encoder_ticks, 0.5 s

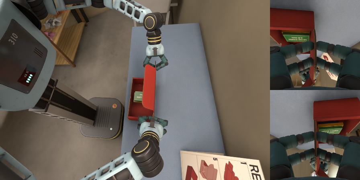R joints 56 40 -60 80 92 -70 -146, 553 -128 133, 6 57 -82, -99 11 0, 0, tips 19 -6 108, 19 7 108, -19 7 108, -19 -5 107. L joints 69 43 -79 79 104 -61 -150, 561 123 133, 8 -57 -82, 100 8 4, 0, tips 19 8 109, 19 -8 109, -19 -9 109, -19 7 109. Torso joints 792. Base. Camera 547 -218 682, -14 38 -91, 99 8 -12
2686,2509,1370,2960,3099,1246,392,0,19,-6,108,19,7,108,-19,7,108,-19,-5,107,2831,2533,1152,2943,3231,1354,342,0,19,8,109,19,-8,109,-19,-9,109,-19,7,109,792,0,0,2048

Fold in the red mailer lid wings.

2608,2611,1358,3208,2847,1423,924,0,19,4,101,19,-10,92,-19,-9,92,-19,8,94,2839,2638,1074,3196,2916,1547,954,0,19,-5,98,19,9,93,-19,9,92,-19,-9,93,791,0,0,2048
